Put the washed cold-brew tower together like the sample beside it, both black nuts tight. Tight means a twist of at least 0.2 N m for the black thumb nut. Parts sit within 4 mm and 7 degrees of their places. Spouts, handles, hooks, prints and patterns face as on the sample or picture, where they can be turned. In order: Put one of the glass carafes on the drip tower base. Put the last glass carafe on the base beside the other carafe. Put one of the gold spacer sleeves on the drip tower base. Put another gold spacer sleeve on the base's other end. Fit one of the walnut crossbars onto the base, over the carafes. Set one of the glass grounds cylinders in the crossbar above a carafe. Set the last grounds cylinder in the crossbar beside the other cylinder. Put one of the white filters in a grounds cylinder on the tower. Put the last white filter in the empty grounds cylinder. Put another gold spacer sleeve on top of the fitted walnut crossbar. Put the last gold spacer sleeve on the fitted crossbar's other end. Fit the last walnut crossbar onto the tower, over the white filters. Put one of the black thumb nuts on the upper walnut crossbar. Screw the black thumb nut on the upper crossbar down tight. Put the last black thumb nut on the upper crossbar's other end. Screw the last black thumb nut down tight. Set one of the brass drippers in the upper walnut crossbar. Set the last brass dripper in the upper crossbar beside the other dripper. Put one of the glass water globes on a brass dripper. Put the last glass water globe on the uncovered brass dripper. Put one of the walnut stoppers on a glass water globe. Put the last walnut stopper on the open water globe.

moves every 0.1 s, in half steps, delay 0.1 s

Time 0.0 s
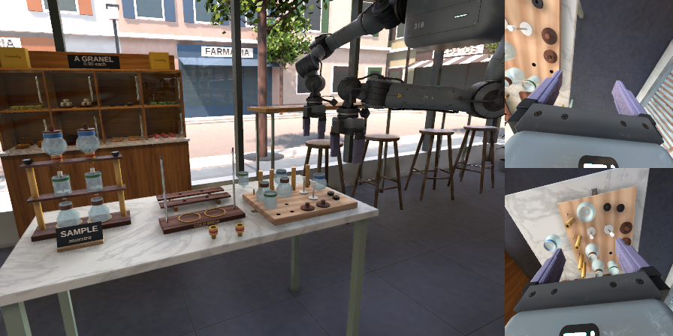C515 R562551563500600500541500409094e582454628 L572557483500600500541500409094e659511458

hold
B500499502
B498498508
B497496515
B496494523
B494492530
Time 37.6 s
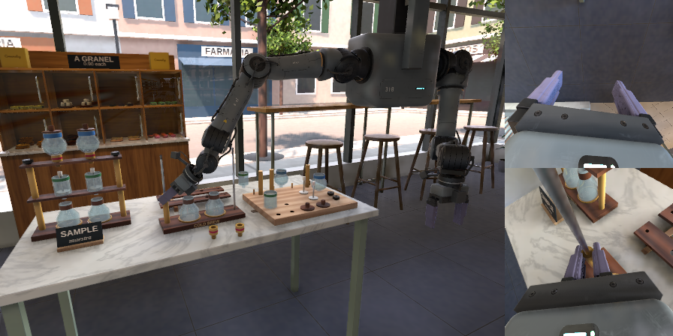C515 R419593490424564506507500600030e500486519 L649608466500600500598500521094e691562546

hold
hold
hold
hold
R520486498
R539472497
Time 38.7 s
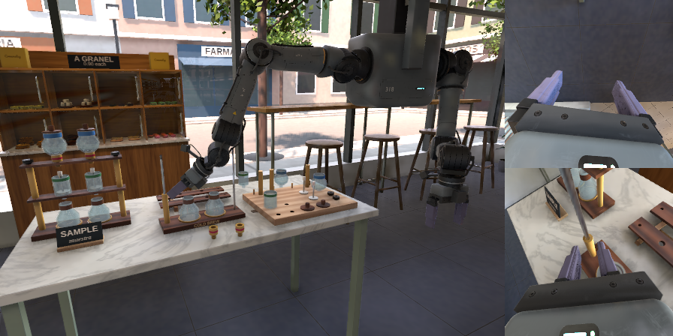C515 R428587489424564506507500600032e502475514 L649608466500600500598500521094e691562546

R500500500
R500498500
R500492500e503490495 L500492500e500490500
R500480500e501480496 L500480500e500478500
R500466500e500466500 L500466500e500466500
R500456500e501456498 L500456500e500460500
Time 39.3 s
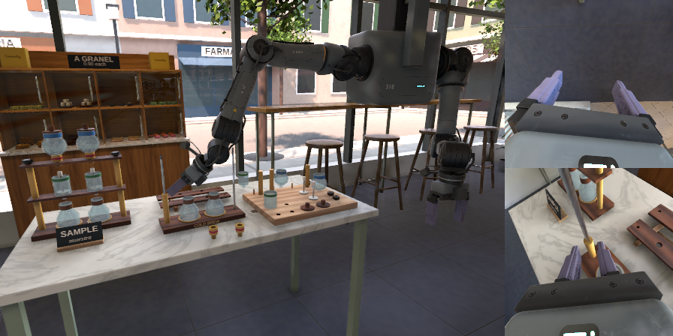C515 R428582489424564506507500600032e502470514 L649604466500600500598500521094e691558546

R500448500e503446495 L500448500e499458498
R500452500e501452498 L500452500e499460498
R500458500e500458500 L500458500e498460501
R500462500e500462500 L500462500e498460501
R500462500e500462500 L500462500e500460500
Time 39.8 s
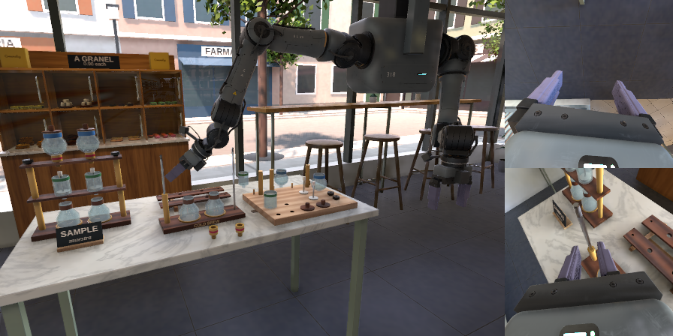C515 R428571489424564506507500600032e503459513 L649592466500600500598500521094e691549546

R500462500e500462500 L500462500e502460499
R500460500e500460500 L500460500e500460500
R500460500e500462500 L500460500e500460500
R500460500e499462502 L500462500e500460500
R500462500e499464502 L500462500e500460500
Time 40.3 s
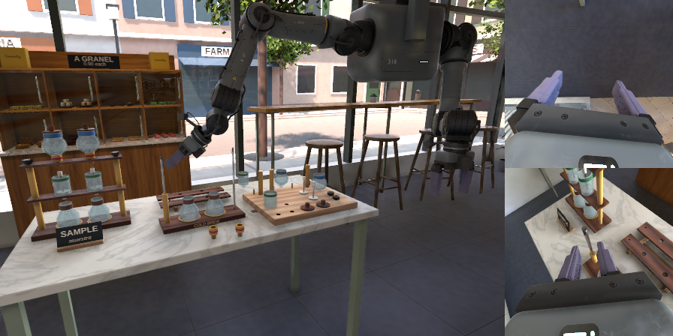C515 R428559489424564506507500600032e503446513 L649580466500600500598500521094e691536546

R500470500e499470502 L500468500e500460500
R500482500e497482505 L500482500e501468502
hold
L501500502
R500498500
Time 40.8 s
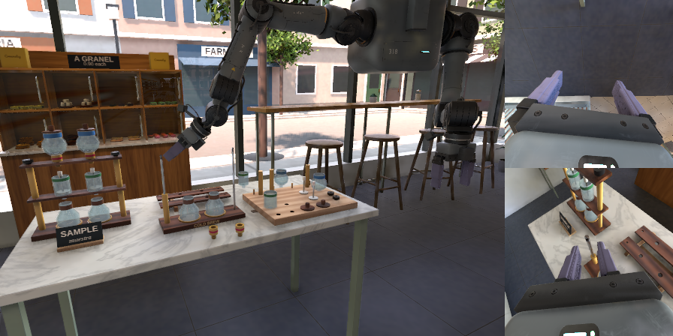C515 R428555489424564506507500600032e502442514 L649576467500600500598500521094e691529546

hold
hold
R501474502500506500504
R504448507500514500500
R510428518500524500500
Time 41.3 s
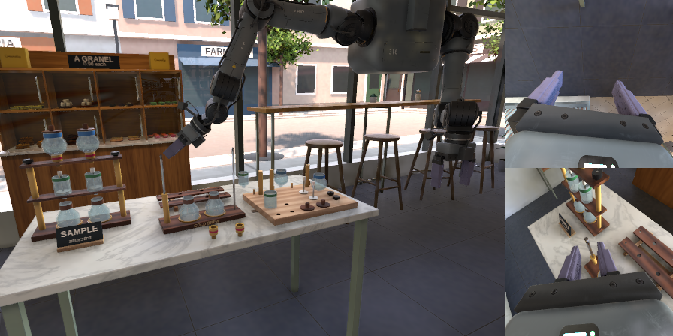C515 R428549490424564509512500599032e503437512 L649576467500600500598500521094e691529546

R519424536500532500500
R528440552500536500500
R536462564502538499500
R543484573502538499500
R547500578500538500500
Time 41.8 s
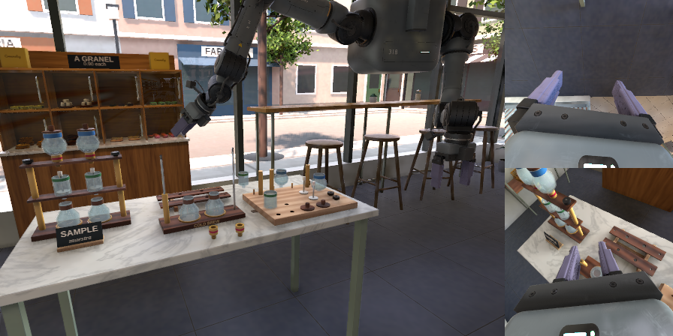C515 R437535504431564533544500590036e506426511 L649576466500600500598500521094e691529546

R553516584500538500500
R557526589502538499500
R559532589502538499500
R559534589500538500500
R562536586500536500500
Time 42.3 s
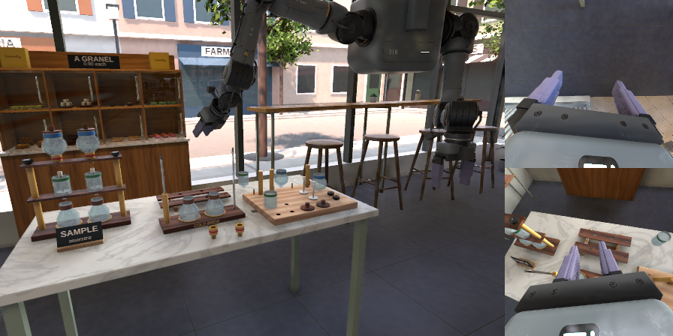C515 R452542528447564555573500569036e504430513 L649576466500600500598500521094e691529546

R567536582500536500500
R571538575500538500500
R574536570501538498500
R578534562501536498500
R582534556500536500500
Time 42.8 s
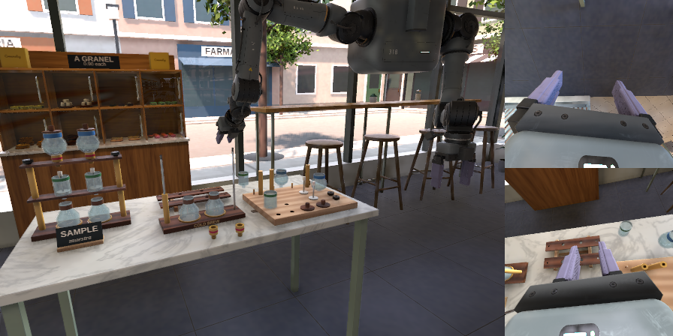C515 R473552548470564570592500540036e502436516 L649576467500600500598500521094e691529546

R589536546500538500500
R595536536500538500500
R598540526500536500500
R596548519499534498500
R577566512499530498500
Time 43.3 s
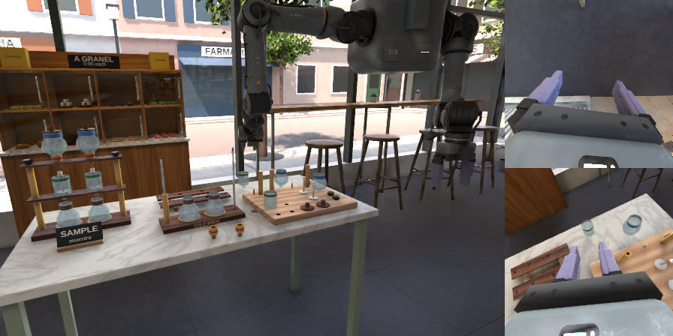C515 R499563557495564577600500506036e500446519 L649576467500600500598500521094e691529546

R550578508500526500500
R526568504500516500500
R508546500500508500500
R499524498
hold
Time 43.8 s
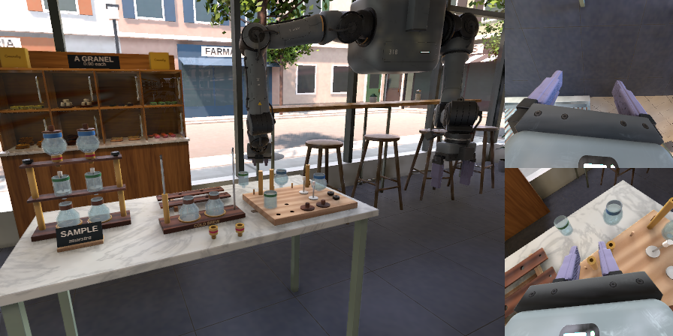C515 R506578558506564577600500492036e501462523 L649576466500600500598500521094e691529546

hold
hold
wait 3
R500526500
R500552500
R502560501
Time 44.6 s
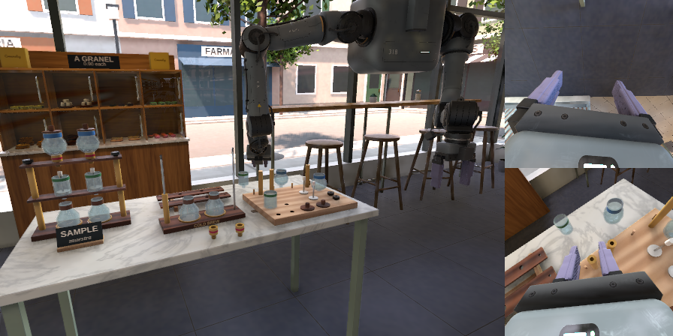C515 R505582558506564577600500492036e502469524 L649576466500600500598500521094e691529546

R502550499500500500472
R499530498
R498512501
hold
R500500500
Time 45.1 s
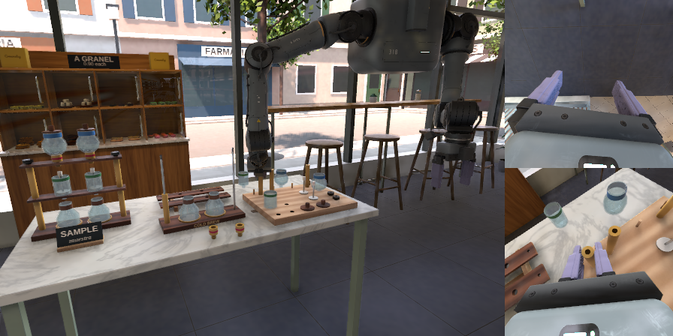C515 R506591558506564577600500492019e504476525 L649576466500600500598500521094e691529546

hold
hold
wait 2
R500478500
R500456500500498500500
R498438499500494500500
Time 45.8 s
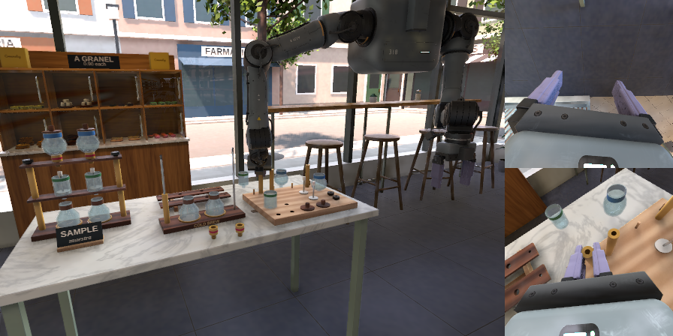C515 R506586558505564577600500493019e502471524 L649576467500600500598500521094e691529546

R496426499500486500500
R491416499500476500500
R484410496500468500500
R477416492500464500500
R470422492502464499500
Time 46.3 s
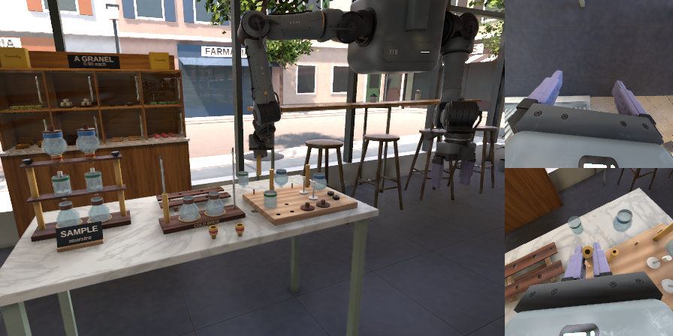C515 R502564557486565575598500518019e500448519 L649576466500600500598500521094e691529546

R465430490502464499500
R460438487502464499500
R455446484500464500500
R450450482500464500500
R446454481500464500500
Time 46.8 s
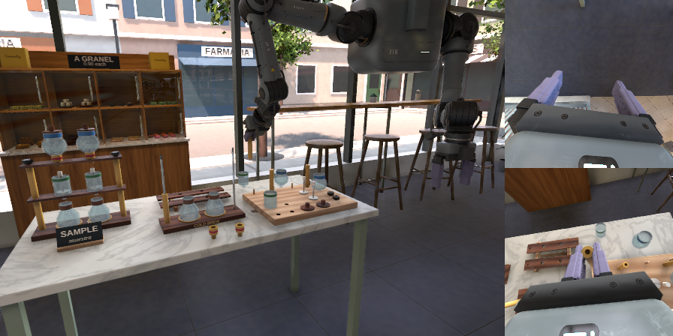C515 R491547553462565566586500550019e503431516 L649576467500600500598500521094e691529546

R443460478500464500500
R446464475501464502500
R452464473501464502500
R458466467500464500500
R464466463500464500500
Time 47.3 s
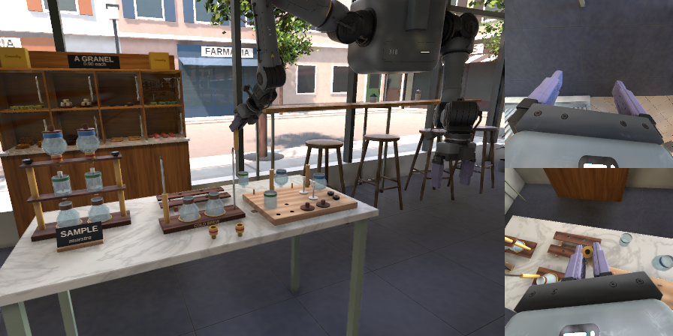C515 R478538547443564551567500574019e506421514 L649576467500600500598500521094e691529546

R471466461500464500500e524458489
R478468456500464500500
R485470452500462500500
R493470450500462500500
R502472445500464500500
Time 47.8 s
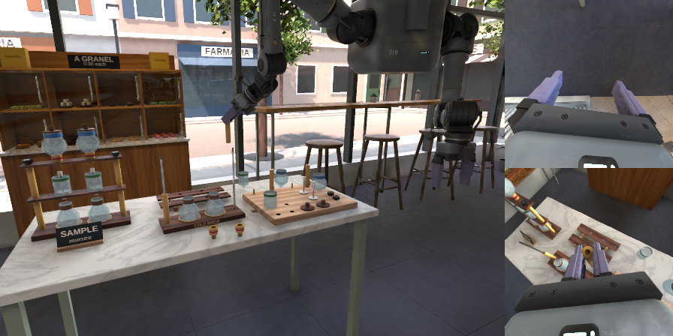C515 R471528534428564526533500594019e514408512 L649576467500600500598500521094e691530546

R509474441500466500500
R511486446500470500500
R511502455500474500500
R508520472500484500500 L500500500
R505530488500494500500
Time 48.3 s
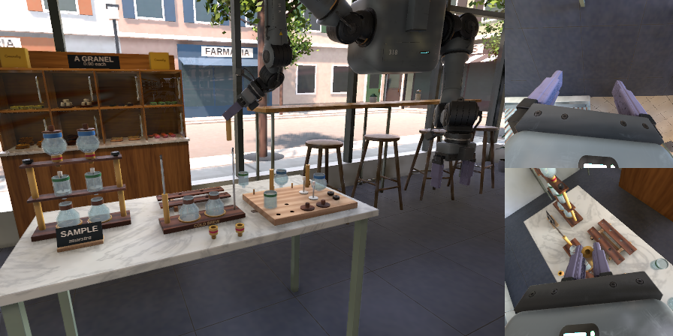C515 R474527521424564507509500600019e515405511 L649576466500600500598500521094e691530546

R501522496
hold
hold
hold
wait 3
R506500494
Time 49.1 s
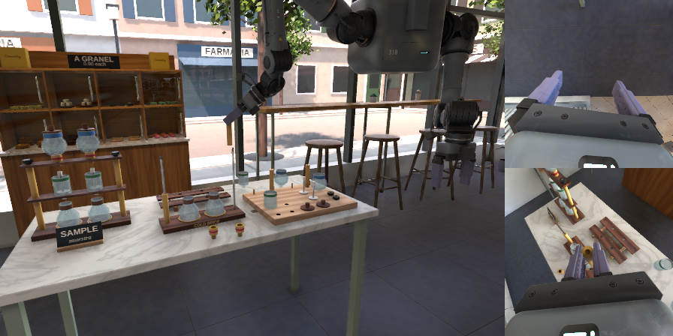C515 R474530520424564506508500600019e513408511 L649576466500600500598500521094e691530546

R513502488
R512504486
R507504489
R505504494498498501500
R503504497
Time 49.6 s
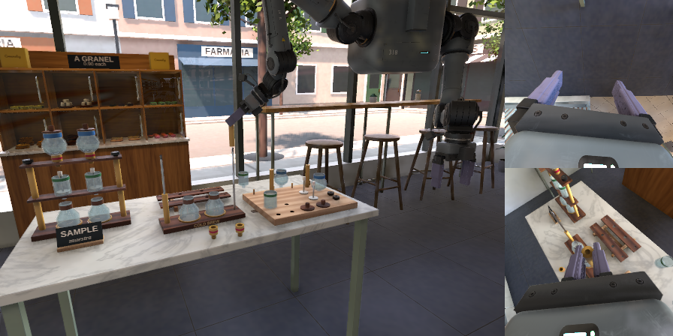C515 R476531517424564506508500600019e512411511 L649576466500600500598500521094e691530546

R502510499500500500500
R500516500
R500518500
R500518500
R500518500
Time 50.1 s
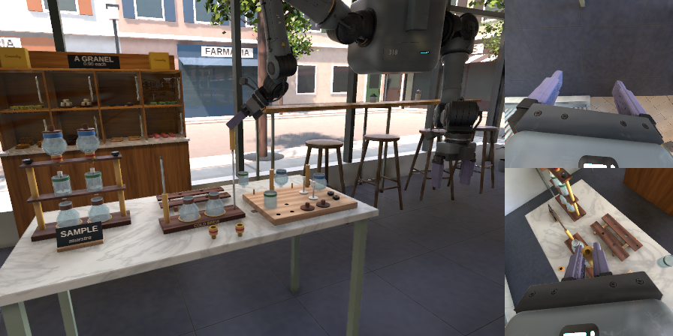C515 R477534517424564506507500600019e510416511 L649576466500600500598500521094e691530546

R500516500
hold
hold
R499500498
hold
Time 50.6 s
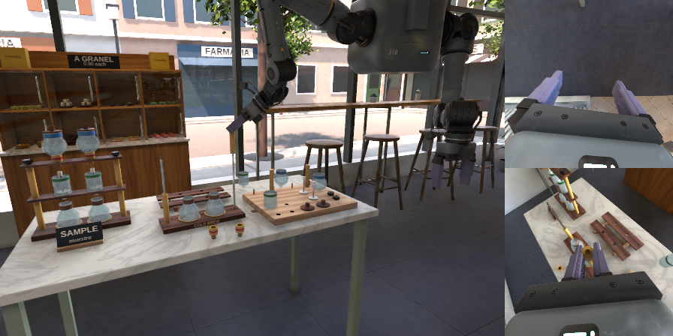C515 R477537517423564506507500600019e509418511 L649576466500600500598500521094e691530546

R500504500
R500524500
R500550500
R500570500
R500580500
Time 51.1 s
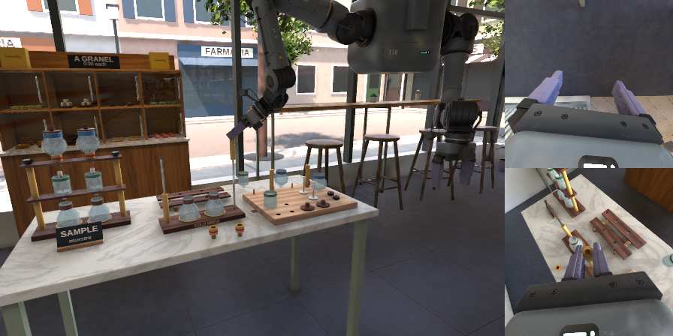C515 R476547517423564506508500600019e504429513 L649576466500600500598500521094e691530546

R500586500
R500586500
R500584500
R500584500
R499584498
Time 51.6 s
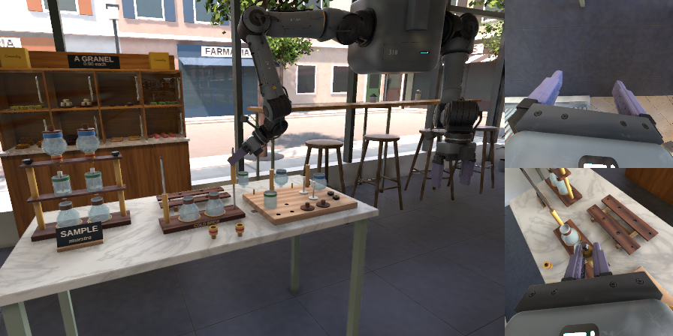C515 R476571517423564506508500600019e500454520 L649575466500600500598500521094e691530546

R499584498
R500578500
R500570500
R500550500
R499530498
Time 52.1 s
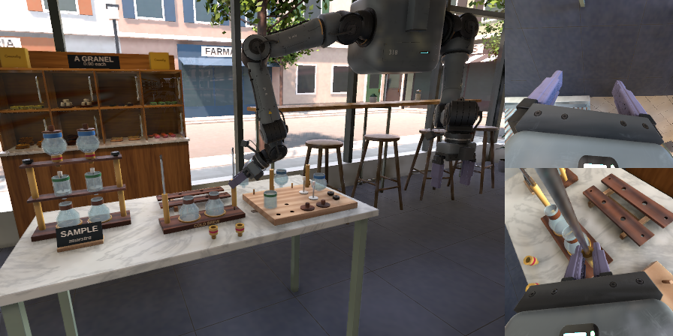C515 R476591517423564506508500600019e502472527 L649576467500600500598500521094e691530546

R499512498
R500502500
hold
R500500500
R500500500500500500514
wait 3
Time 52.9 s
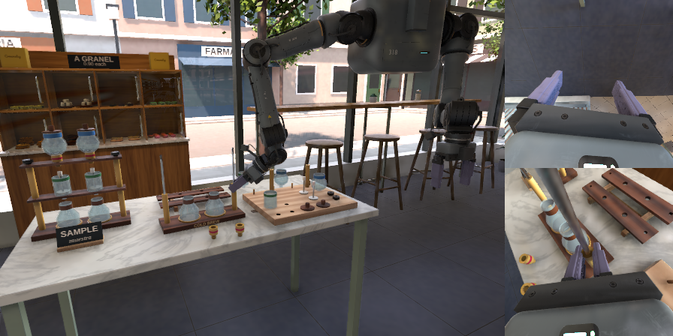C515 R476593517424564506507500600019e502473527 L649576466500600500598500521094e691530546

hold
hold
hold
hold
hold
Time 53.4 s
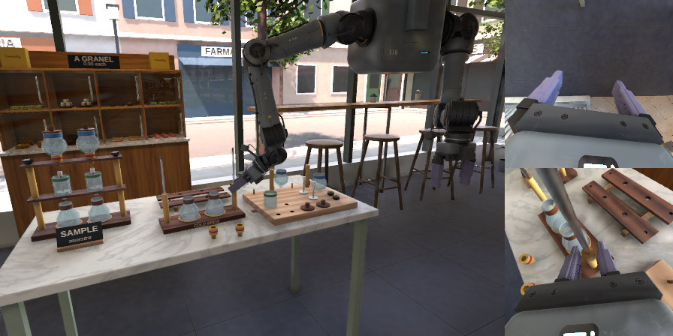C515 R476593517424564506507500600033e502473527 L649576466500600500598500521094e691530546

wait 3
R520486498
R541470496500500500537
R543456495499498498500
R532442496501498496500
R516420497500496494500
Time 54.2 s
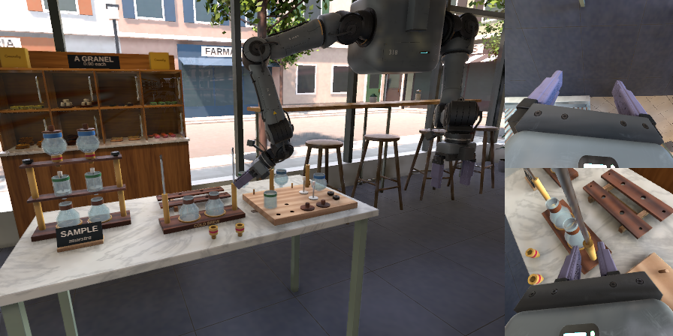C515 R484585517424565505506500600033e501468525 L649576466500600500598500521094e691530546

R503404497500492494500
R494396495500490492500
R488396495501492489500
R479400492502492487500
R467406489502490487500
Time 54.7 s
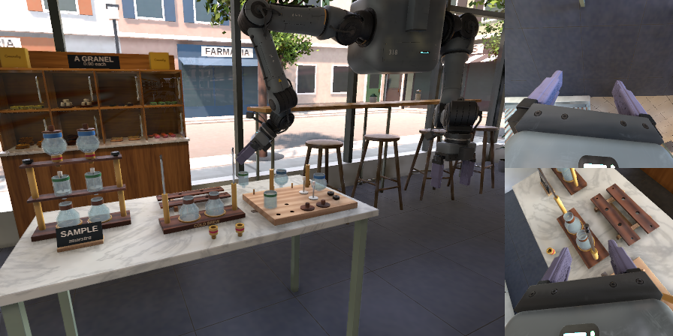C515 R484561515429570499500500600070e502440515 L649576466500600500598500521094e691530546

R450430482500488487500
R435458480500488487500
R419480494502488485500
R405492512502488485500
R409496538502486485500e492510502
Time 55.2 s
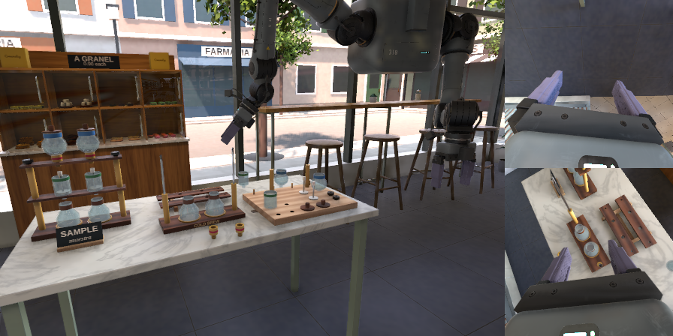C515 R466545513440580493488500599070e514412506 L649575466500600500598500521094e691530546

R420498560502486485500e483524507
R430502574502488487500e476536516
R437508580502488487500
R443526580502488487500
R451548573502488487500
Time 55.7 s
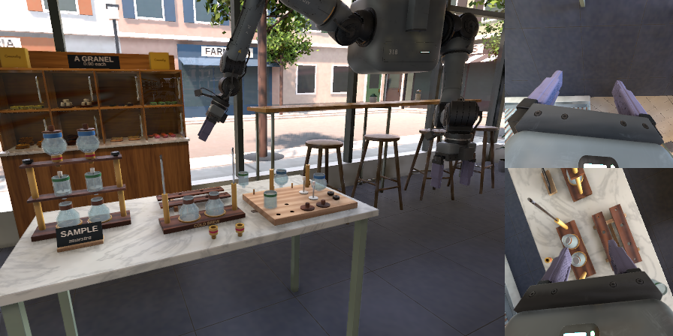C515 R446546531452587489476500597070e507423511 L649576466500600500598500521094e691529546

R465572557504488486500
R475590541504486486500
R486602523503488489500
R495606510503490491500
R501604502504492493500
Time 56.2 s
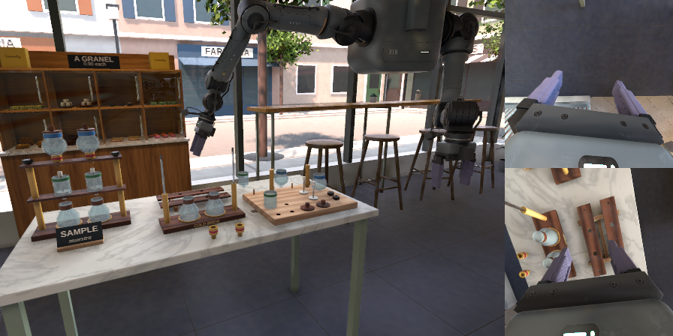C515 R438569543466593487464500593070e499448524 L649576467500600500598500521094e691529546

R502598501504494493500
R502576499503496495500
R501548498501496498500
R500522500
R500506500
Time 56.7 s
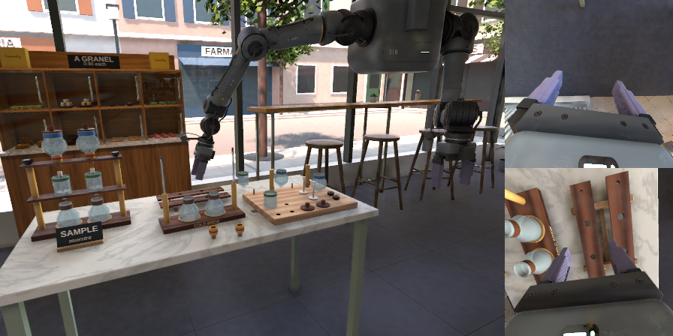C515 R439589543472595487459500591070e499463531 L649575466500600500598500521094e691529546

hold
hold
R500500500
R500510500e500510500 L500510500e500510500
R500526500e500526500 L500526500e500526500
R502542501e501540502 L501542502e500538500
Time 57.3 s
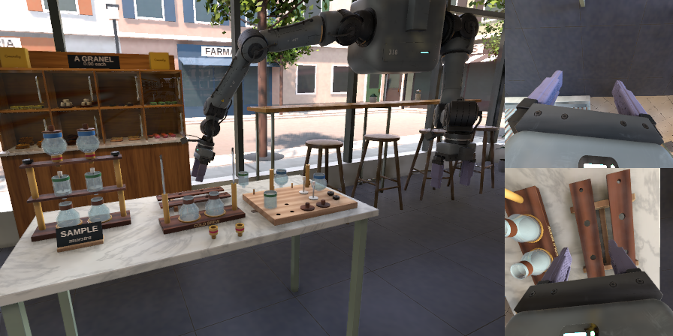C515 R439591543471595487459500591070e499466531 L649577466500600500598500521094e691532546

R500548500e501548504 L500548500e500542500
R500548500e501550504 L500548500e500542500
R500542500e500542500 L500542500e500540500
R500534500e499536498 L500536500e500540500
R498524501e498524494 L500524500e499538498
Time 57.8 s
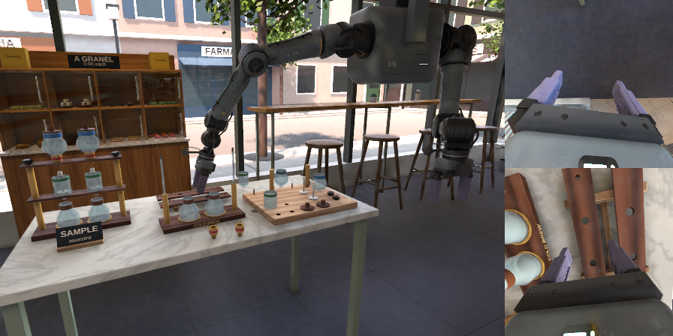C515 R439604543471595487459500591070e499478532 L649590467500600500598500521094e691543546

hold
hold
R499498498
hold
hold
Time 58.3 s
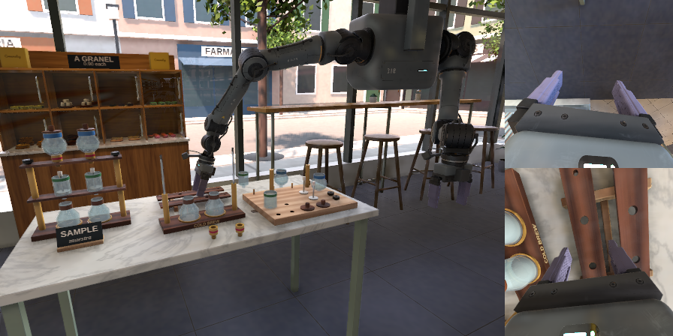C515 R439606543471595487459500591070e499479531 L649592466500600500598500521094e691546546

hold
hold
Re502506493
L500500500
hold
Re501508491
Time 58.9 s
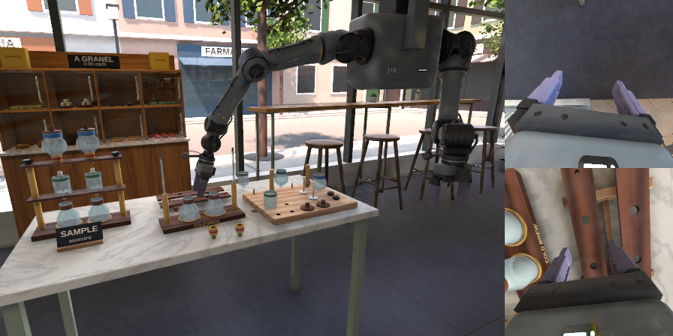C515 R439606543471595487459500591070e500480530 L649592466500600500598500521094e691546546

hold
Re501508491
hold
Re503508491
hold
